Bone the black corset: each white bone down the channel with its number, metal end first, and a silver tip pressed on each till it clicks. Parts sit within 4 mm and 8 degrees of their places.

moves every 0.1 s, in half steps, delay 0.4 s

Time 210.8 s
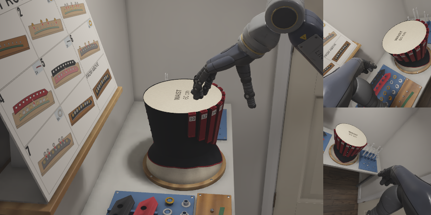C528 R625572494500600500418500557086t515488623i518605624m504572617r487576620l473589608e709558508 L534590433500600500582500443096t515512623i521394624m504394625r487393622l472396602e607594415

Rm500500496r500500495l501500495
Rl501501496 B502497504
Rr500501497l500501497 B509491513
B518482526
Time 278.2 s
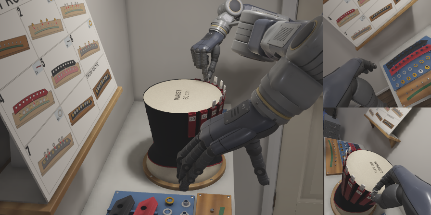C528 R533614522495596474423479439000t515538624i516554626m507545562r490542556l478542551e624599569 L523590363500600500599500486096t515512623i521394624m504394625r487393622l472396602e549555428

Rm500500504r500500504
Rm499501504r500501503l500500502
Rm499500502r500500502
Rm500500502r500500502
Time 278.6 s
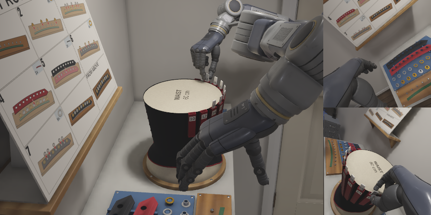C528 R533614522495596474423479439005t515532624i515560626m507544566r490542559l478540554e624599568 L523590363500600500599500486096t515512623i521394624m504394625r487393622l472396602e549555428

Rm500500502l501500502
Rm500500502r500499501
R503496497r500499501
R504480499m500500501l500499501
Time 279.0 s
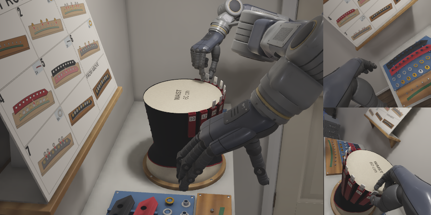C528 R533614522495596474423479439007t515532624i515562626m506544571r490541564l478540557e624599569 L523590363500600500599500486096t515512623i521394624m504394625r487393622l472396602e549555428

R502466506501504502500m500499501r500500501
R490470529504520502500
R476488553507534499500
R464514569509542498500
R454538577509544498500e505494503
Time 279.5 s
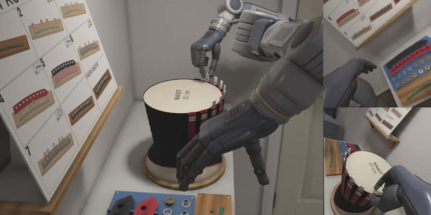C528 R533612522495596474423479440006t515532624i515562626m506544573r490540566l478539559e624599569 L523590363500600500599500486096t515512623i521394624m504394625r487393622l472396602e549555428

R451552579509542498500e498498501
R451556579509542498500e489502499
R450558578509542498500e482504497
R450558578509540495500
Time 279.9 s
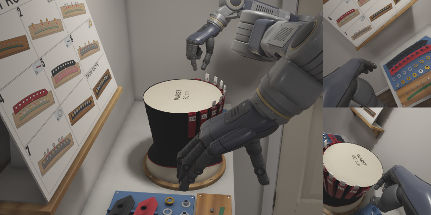C528 R527612534490598481410483460006t515532624i515562626m506543574r490540566l478539560e625595570 L523590363500600500599500486096t515512623i521394624m504394625r487393622l472396602e549555428

R450560578509540495500
R450562575507542496500
R450562572507540496500
R454560564508538494500
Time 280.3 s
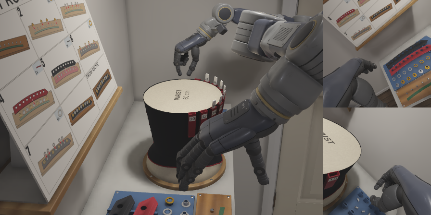C528 R516624553487599490402486489006t515532624i515562626m506543574r490540566l478539560e623595570 L523590363500600500599500486096t515512623i521394624m504394625r487393622l472396602e549555428

R467552535505526496500e459502487
R484538506504512499500
R496520495503504500500
hold
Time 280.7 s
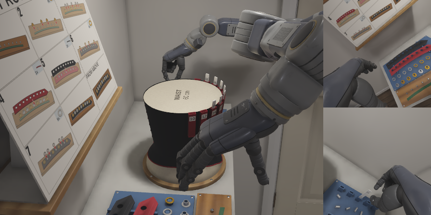C528 R505638570490599498402491518006t515532624i515562626m506543574r490540566l478539560e615597568 L523590363500600500599500486096t515512623i521394624m504394625r487393622l472396602e549555428

hold
hold
hold
hold
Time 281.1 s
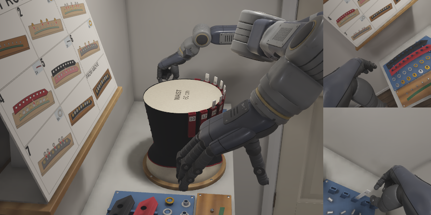C528 R501645572492600501404492527006t515532624i515562626m506543574r490540566l478539560e609598566 L523590363500600500599500486096t515512623i521394624m504394625r487393622l472396602e549555428

hold
hold
R500498497
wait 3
R498510494500502500500
R491524489
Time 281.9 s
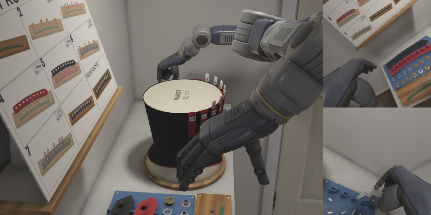C528 R501645572491600501404491527006t515532624i515562626m506543574r490540566l478539560e609598566 L523590363500600500599500486096t515512623i521394624m504394625r487393622l472396602e549555428

R491530489
R495526491t500504500i500494500
R501516494i501494500
Rt500505500i501493499
Rt500504500i501493499
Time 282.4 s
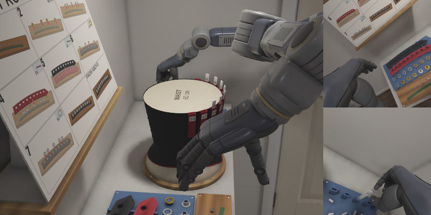C528 R500647571491600501404492528006t515532624i515562626m506543574r490540566l478539560e608599565 L523590363500600500599500486096t515512623i521394624m504394625r487393622l472396602e549555428

Rt500504500
R502498499t500504500i500496500
Rt500502499i500499499
Rt501505498i501494498m500500499r500500499l501500499
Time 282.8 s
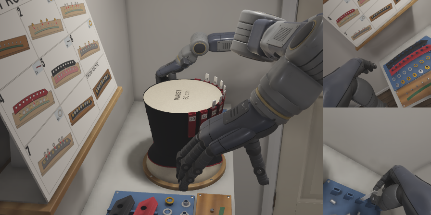C528 R499652570492600501404492528000t515536624i516556626m506543574r490540566l478539560e607601564 L523590363500600500599500486096t515512623i521394624m504394625r487393622l472396602e549555428

Rt501509496i502489495m500500497r500500497l501500497
Rt502512496i502492496
R502494499t502514496i501494497m500500497r500500497l501501497
R502478499t502512496i501495497m500500497r500500497l501501497
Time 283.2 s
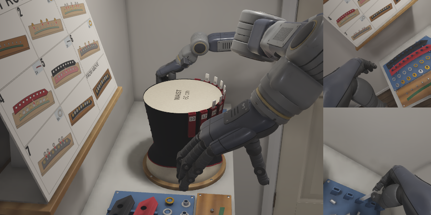C528 R499651571491600501404491528000t515538625i516553626m506543574r490540566l478539560e607601564 L523590363500600500599500486096t515512623i521394624m504394625r487393622l472396602e549555428

R500454497i501495497m500500497
R502424499500492500500t502512496i501495497m500500497r500500497l500500498e493460516
R502400499500484500500e491446520
R501384494500472497500i501495497m500500497r500501497l500500498
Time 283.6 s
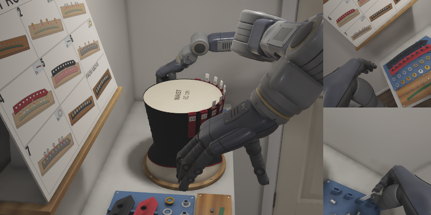C528 R499651571492600501404492528000t515537624i517549625m506543571r490540563l479539557e607601564 L523590363500600500599500486096t515512623i521394624m504394625r487393622l472396602e549555428

R503382487500462497500
R505384475500454497500i501495497m500500497r500501498l500501498
R509388464500450497500e474446503
R513394453500448497500i500495497m500501498r500501498l500501499e470448499
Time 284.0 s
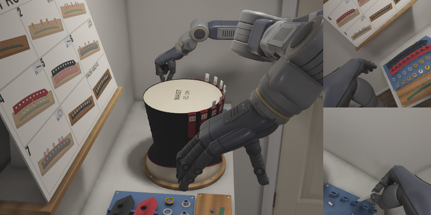C528 R499636571491600501403492522000t515537624i517549625m506543567r490540560l479540554e607593567 L523590363500600500599500486096t515512623i521394624m504394625r487393622l472396602e549555428

R517404442500446497500e466452494
R520416429502444496500e465456490
R522428420502444496500
R524440410502446496500
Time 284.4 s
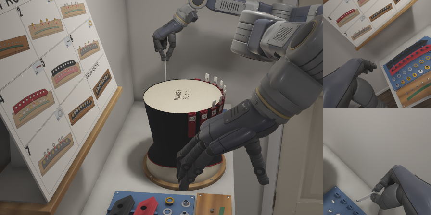C528 R499612566494600499401494490000t515537624i518549625m506543564r490541557l478541552e603582569 L523590363500600500599500486096t515512623i521394624m504394625r487393622l472396602e549555428

R529450403502446496500
R531462396502446499500e468482483
R532472394502448499500e465486480
R533480390503450497500e461492475
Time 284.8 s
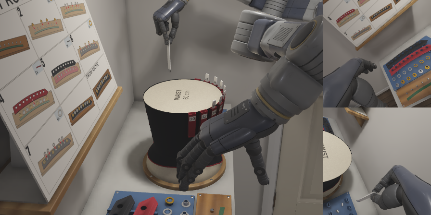C528 R503593551497600498413497450000t515537624i517549625m506544563r490542556l478541551e597573568 L523590363500600500599500486096t515512623i521394624m504394625r487393622l472396602e549555428

R534488387503452497500e459496472
R534492384502454499500e456498469
R534494384502454499500e455496462
R535496385502452499500e453494459
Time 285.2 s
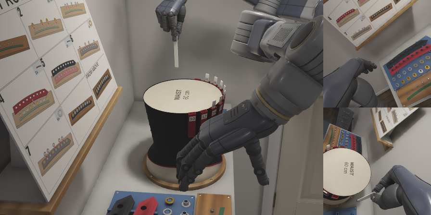C528 R510584530499600499440499420000t515537624i517549625m506544563r490542556l478541551e590569564 L523590363500600500599500486096t515512623i521394624m504394625r487393622l472396602e549555428

R535496385503452500500
R534496387503452500500
R534496387503452500500
R535498388503454500500t503513496i501496498m500501500r499501500l500501500e450488433
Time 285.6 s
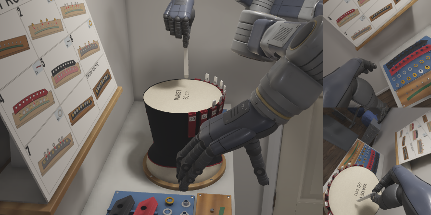C528 R517583505500600502472502404000t515537624i517549625m506544563r490542556l478541551e581568558 L523590363500600500599500486096t515512623i521394624m504394625r487393622l472396602e549555428

R533502398503456500500
R522518438500470500500
R509534480
R501524502498498501500
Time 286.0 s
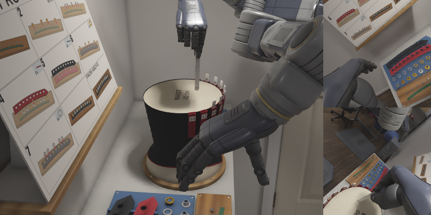C528 R524582480499600504509504400000t515537624i517549625m506544563r490542556l478541551e570567545 L523590363500600500599500486096t515512623i521394624m504394625r487393622l472396602e549555428

hold
R503498503500500500500
R503498500
R503500500
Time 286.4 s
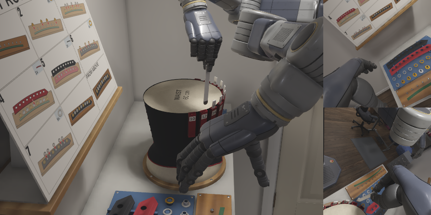C528 R528586466498600505531505405000t515537624i517549625m506545563r489543556l478542551e564568536 L523590362500600500599500486096t515512623i521394624m504394625r487393622l472396602e549554429

R503506500500504503500
R503512503501506504500
R504520505503506503500
R504530505
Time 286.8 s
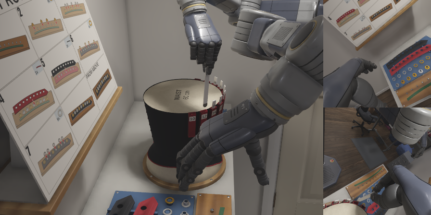C528 R528587466498600505531505405000t515537624i517549625m506545563r489543556l478542551e564568537 L523590363500600500599500486096t515512623i521394624m504394625r487393622l472396602e549554429

R501548507
R498566510498500501500
R496580511e514542514
R498584510
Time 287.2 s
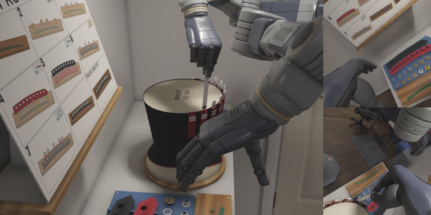C528 R528590467496600506528507404000t515537624i517549625m506545563r489543556l478542551e565570538 L523590363500600500599500486096t515512623i521394624m504394625r487393622l472396602e549554429

R499568508
R499546506t502510497i500496498
R501524504t501503499i500499500
Rt500499500i500501500
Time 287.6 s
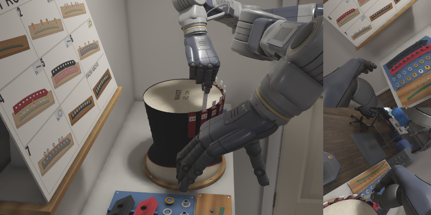C528 R527603469496600505527506404000t515537624i517549625m506545563r489543556l478542551e568578541 L523590363500600500599500486096t515512623i521394624m504394625r487393622l472396602e549554429

Rt500498500i500502501
Rt501497500i500503501
Rt501496500i500505501
R503498500t500492500i498514500m500499505r500499502l501498503
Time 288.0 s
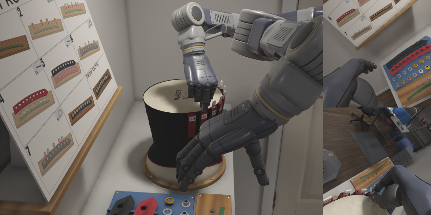C528 R526614470496600505527506404000t515537624i517550625m506545563r489543556l478542551e570585542 L523590363500600500599500486096t515512623i521394624m504394625r487393622l472396602e549554429

Rt500495500i498511500m500500506r500498506l500499503
Rt500499500i499507499m500500506r500499504l500499504
Rt500503500m500500502
Rm500500502r500500502l501498504
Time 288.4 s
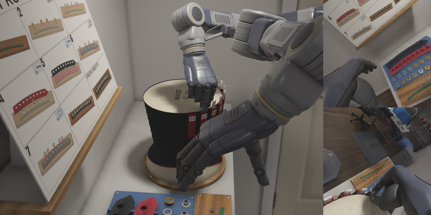C528 R526615470496600505527506404000t515533624i517552626m506545563r489543556l478542551e570585542 L523590363500600500599500486096t515512623i521394624m504394625r487393622l472396602e549554429

Rm500500502
Rm500500502r500500502l501499503
Rm500500502r500500502
Rm500500502r500500502
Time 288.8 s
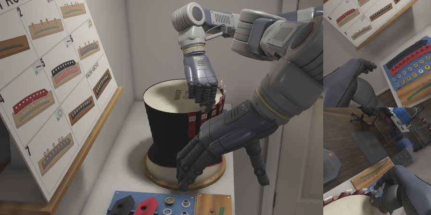C528 R526615470496600505527506404009t515530625i516562626m506545569r490541561l478541555e570585542 L523590363500600500599500486096t515512623i521394624m504394625r487393622l472396602e549554429

Rr500500502l500500501
Rm500499501
Rm500499501r500499501
R504500502
hold
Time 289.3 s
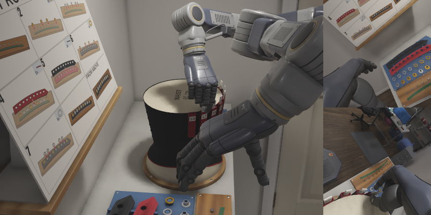C528 R526614470496600505527506404007t515532625i516562626m506545573r490541565l478539559e570585542 L523590363500600500599500486096t515512623i521394624m504394625r487393622l472396602e549554429

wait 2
R503478497
R504456499500506500500
R505446522499526498500e513476525
R505450553497546500500e534480550
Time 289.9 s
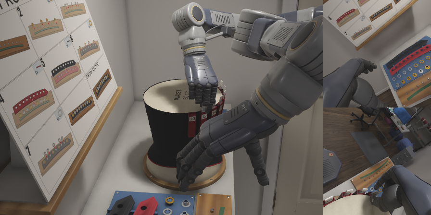C528 R527615470495600505527506404006t515532625i516562626m506544574r490540566l478539560e570585542 L523590363500600500599500486096t515512623i521394624m504394625r487393622l472396602e549554429

R505468584496556498500e559498568
R506490604496558498500e573514570
R502504612494556499500e582522565
R502510612496556501500e584524555
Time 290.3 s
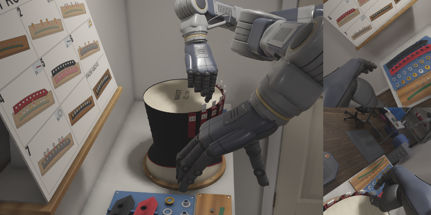C528 R527606473497600505515506401006t515532625i516562626m506544574r490540566l478539560e571582544 L523590363500600500599500486096t515512623i521394624m504394625r487393622l472396602e549554429

R502514612497554500500e584524545
R501516611497552500500e582524536
R502518612497552500500e577522527
R502520612497552503500e575522521
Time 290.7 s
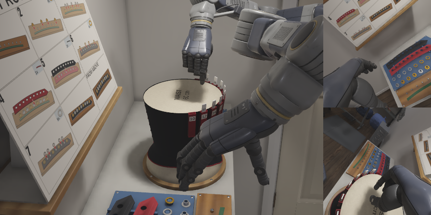C528 R527604496499600502472502404006t515532625i516562626m506544574r490540566l478539560e586583559 L523590363500600500599500486096t515512623i521394624m504394625r487393622l472396602e549554429

R501524611497552503500e570522515
R501528608498554501500
R500532607500556503500
R499538602498556504500
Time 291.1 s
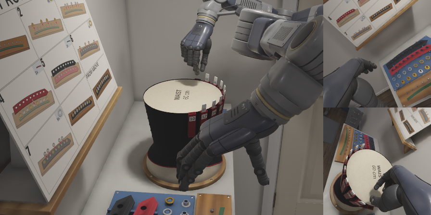C528 R527608521499600500436499423006t515532625i516562626m506544574r490540566l478539560e605589568 L523590363500600500599500486096t515512623i521394624m504394625r487393622l472396602e549554429

R498546595498556504500e545526494
R496554589500556503500e536526491
R493568576501558504500e529536484
R490582557501558504500e519546476
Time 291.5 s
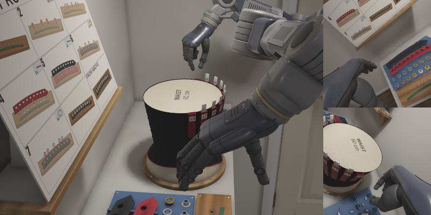C528 R527615545497600498411497455006t515532625i516562626m506544574r490540566l478539560e619594570 L523590363500600500599500486096t515512623i521394624m504394625r487393622l472396602e549554429

R486596530501554504500e509554470
R484600506501546504500e498558463
R485582489500530503500e493548467
R490554482501514502500e494530477
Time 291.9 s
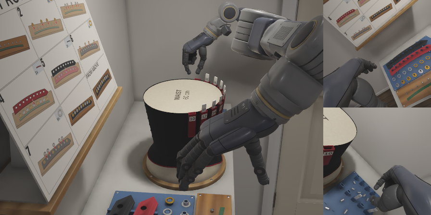C528 R525626562494600498401494492006t515532625i516562626m506544574r490540566l478539560e628601567 L523590363500600500599500486096t515512623i521394624m504394625r487393622l472396602e549554429

R497526487503506500500
hold
hold
hold
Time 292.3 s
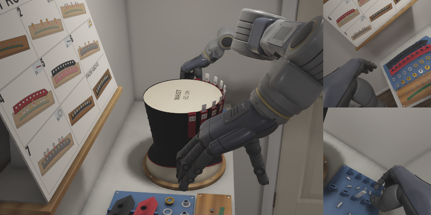C528 R522648565492600500404492526006t515532625i516562626m506544574r490540566l478539560e629612560 L523590363500600500599500486096t515512623i521394624m504394625r487393622l472396602e549554429

hold
hold
hold
R500498497
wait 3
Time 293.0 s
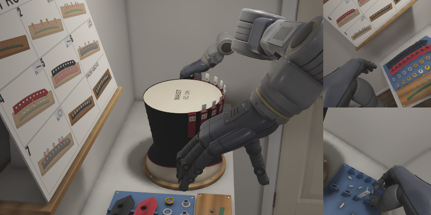C528 R521650564492600501404492527006t515532625i516562626m506544574r490540566l478539560e628614559 L523590363500600500599500486096t515512623i521394624m504394625r487393622l472396602e549554429

R499512493
R495526488
R495530488
R498526491t500505500i500495500
R501516494
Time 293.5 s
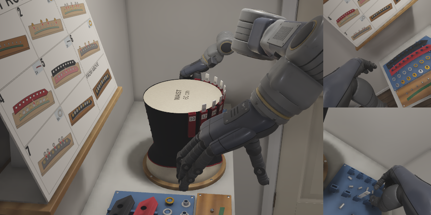C528 R521650564492600501404492527006t515532625i516562626m506544574r490540566l478539560e628614559 L523590363500600500599500486096t515512623i521394624m504394625r487393622l472396602e549554429

Rt500505500i500494500
Rt500505500i501494500
Rt500505500i501494500
Rt500505500
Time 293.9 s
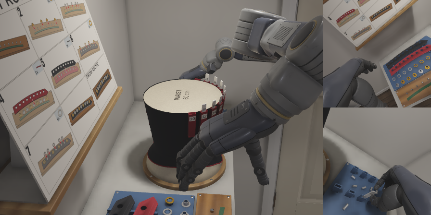C528 R520655562492600501404492527006t515532625i516562626m506544574r490540566l478539560e628617556 L523590363500600500599500486096t515512623i521394624m504394625r487393622l472396602e549554429

Rt500503499i500496499
Rt500507497i501492497m500500499r500500499l501500499
Rt501511495i502488495m500500497r500500497l501500497
Ri502488495
